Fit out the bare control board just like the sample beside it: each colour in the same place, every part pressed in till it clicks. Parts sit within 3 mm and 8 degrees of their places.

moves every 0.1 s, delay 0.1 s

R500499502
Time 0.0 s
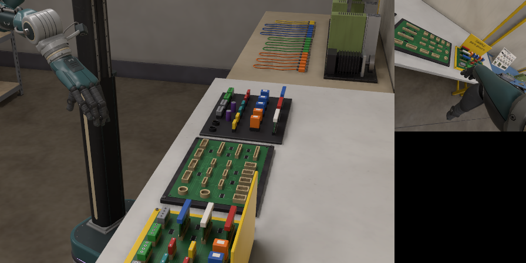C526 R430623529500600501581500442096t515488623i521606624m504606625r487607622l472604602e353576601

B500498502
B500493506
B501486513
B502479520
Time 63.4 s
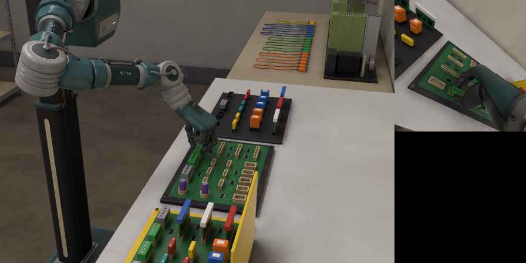C526 R499661559495600507596507472016t515527624i526557626m507559625r490543556l478542551e410591518

R499488504t500497500i500502500
R502493513t500494500i500511500m500509500r500500503l500499503
R505498524t500490500i500515500m500514501r500498506
R508500537499500499500t500494500i499513500r500499504l501497504e528510506
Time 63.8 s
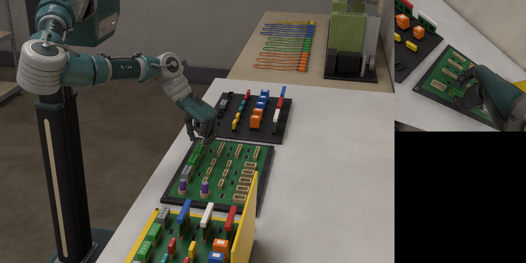C526 R499657561495600507596507472021t515525624i526561625m507562624r490543557l478541552e411590518

R510500548t500498500i498507500r500497504l501499505
R511499553499499499500m499502500r500498504
R511500553499499499500
R511500553498499499500l500500502
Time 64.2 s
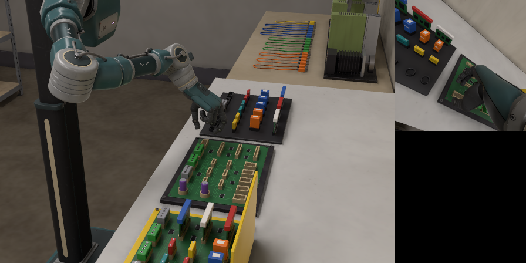C526 R504657580496600505596505472039t515519624i524574625m507574625r490540563l479539558e427597522

R511500553r500501501e546517527
R512500553499500499500e545515530
R512499553499500499500e543514534
R511499553498499499500r500500501e541514538
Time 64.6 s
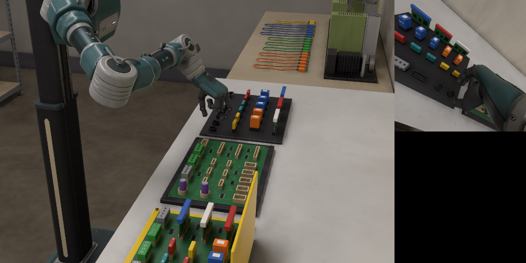C526 R509657602497600504596504473039t515520624i524574625m506574625r490540565l478539560e447605534

R511500553e538512541
R511500553499500499500e535511543
R511500552499500498500e531508544
R510500548499499498500
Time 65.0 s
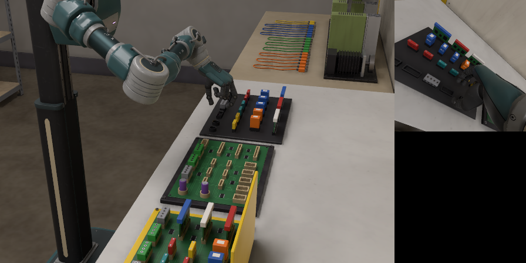C526 R515657628499600501596502474039t515520624i524574625m506574625r490540566l478539560e464610552

R508499541499499499500
R505501527
R502503515
R500503506
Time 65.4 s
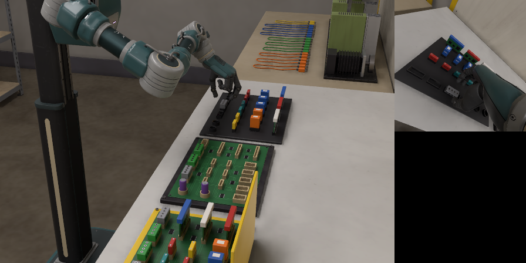C526 R519657642500600500597500474039t515520624i524574625m506574625r490540566l478539560e473613568

hold
hold
R500507500t500503500i500497500m500497500
R500515500t500505500i500495500m500495500
